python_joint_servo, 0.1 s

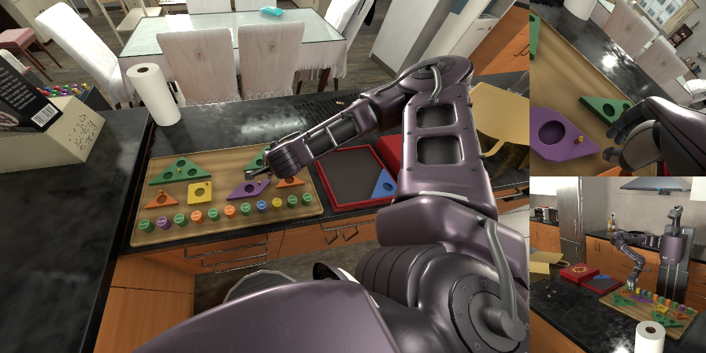R joints 102 46 -128 134 37 -74 112, 429 -144 77, 0 0 -100, 99 -16 0, 11, tips 13 27 105, 21 50 106, 6 51 105, -8 34 54, -18 33 49. Torso joints 665. Base. Head -19 56. Camera 118 -26 544, 54 -18 -83, -32 -95 0
arm.servo_j([1.785, 0.808, -2.228, 2.344, 0.646, -1.287, 1.956])
arm.gripper.move(0.011)
arm.move_thumb(0.013, 0.027, 0.105)
arm.move_index(0.021, 0.050, 0.106)
arm.move_middle(0.006, 0.051, 0.105)
arm.move_ring(-0.008, 0.034, 0.054)
arm.move_little(-0.018, 0.033, 0.049)
torso.move(0.665)
base.move(0.000, 0.000, 0.000)
head.move(-0.325, 0.971)

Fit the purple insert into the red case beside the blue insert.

arm.servo_j([1.720, 0.599, -2.173, 2.237, 0.692, -1.332, 2.055])
arm.gripper.move(0.034)
arm.move_thumb(0.013, 0.016, 0.105)
arm.move_index(0.021, 0.063, 0.105)
arm.move_middle(0.006, 0.062, 0.105)
arm.move_ring(-0.008, 0.034, 0.055)
